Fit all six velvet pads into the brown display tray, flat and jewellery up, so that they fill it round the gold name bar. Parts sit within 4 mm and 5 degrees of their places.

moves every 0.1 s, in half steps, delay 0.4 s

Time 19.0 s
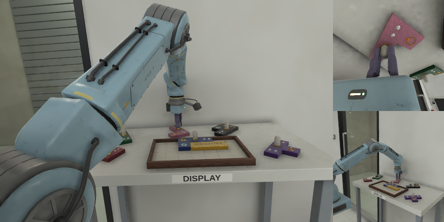C513 R510567448500600500460500408016e500483375

R535436421500576500500
R546462400498586500500
R548484392498590500500e499440426
R550498388498590500500
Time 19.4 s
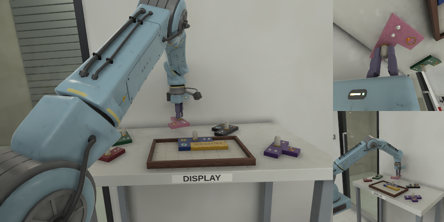C513 R511554445500600500448500415016e499477371

R552500386500590500500
R550500388500588500500
R550500388498588500500
R550506392498586500500
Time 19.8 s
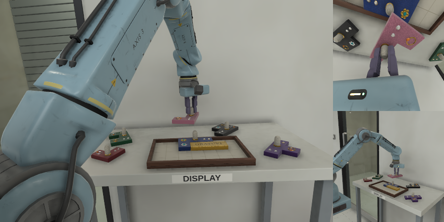C513 R521547423500600500406500465016e498463355

R546516400500584500500
R535532423500574500500
R522546453500558500500
R511548478498536500500
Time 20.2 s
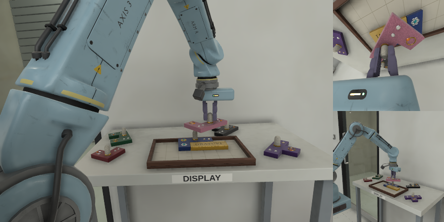C513 R532548399500600500405500531016e495453342

R504536492500518500500
R500520500
R500508500500502500500
R500504500
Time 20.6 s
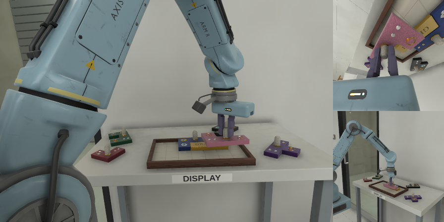C513 R539555384500600500432500573016e496452338

hold
hold
hold
R498500500
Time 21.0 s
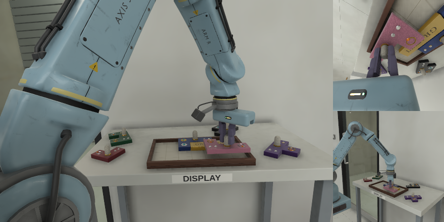C513 R539559383500600500436500577016e497453340

R496502498
R496504498
R498508498
R500510500
R500510500
R500510500
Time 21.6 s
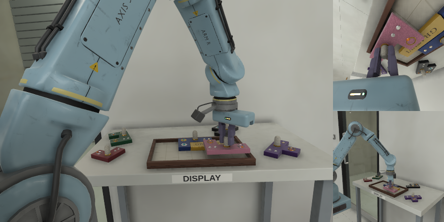C513 R539560383500600500436500576016e497453340

R500510500
R500508500
R500508500
R502510500
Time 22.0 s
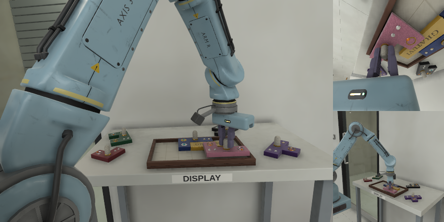C513 R539562383500600500436500576016e498454341

R502510498
R500508498
hold
hold
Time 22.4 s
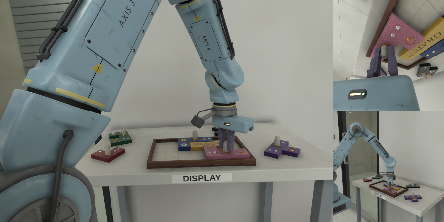C513 R539564383500600500436500576016e499455342

R500502500500500500510
R500502500500500500509
hold
hold
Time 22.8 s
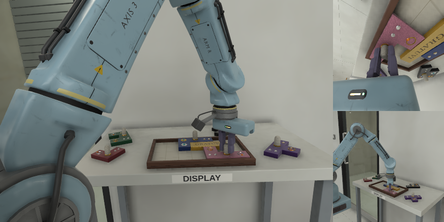C513 R539565383500600500436500576016e500456342

R498490502
R496474504
R498458506
R502448504
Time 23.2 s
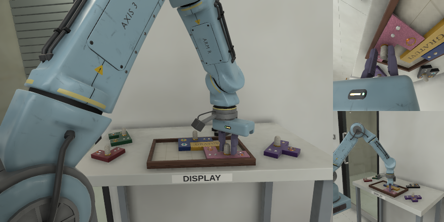C513 R539566383500600500435500576025e500456342

R518452507500502500508
R544464512500504500500
R573482521500508500500
R599492530500512500500
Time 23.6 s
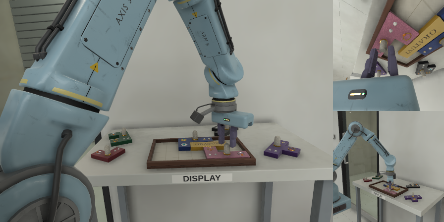C513 R538559384500600500436500577025e497454340

R611500534500514502500
R613502534500514500500
R603506528500512500500
R585512525500510500500
